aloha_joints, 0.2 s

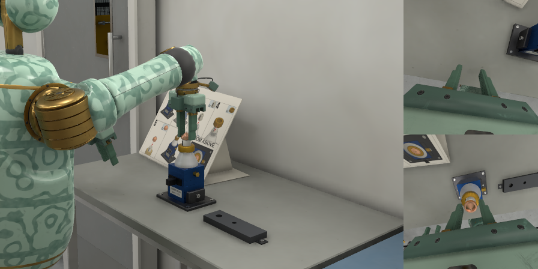R joints 111 -5 -111 51 -96 100 -161, 563 21 201, 0 0 -100, 3 -100 0, 37. L joints 91 58 -98 133 85 -94 108, 427 222 104, 37 0 -93, 1 -100 0, 40. Torso joints 336. Base. Camera -434 -1250 626, 62 74 -25, 77 -64 1
[1.583, 1.008, -1.710, 2.315, 1.485, -1.632, 1.881, 0.37, 1.946, -0.084, -1.929, 0.898, -1.671, 1.742, -2.804, 0.33, 0.336, 0.000, 0.000, 0.000]

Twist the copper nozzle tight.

[1.583, 1.008, -1.710, 2.316, 1.485, -1.632, 1.881, 0.37, 1.945, -0.087, -1.931, 0.892, -1.670, 1.745, -2.817, 0.33, 0.336, 0.000, 0.000, 0.000]
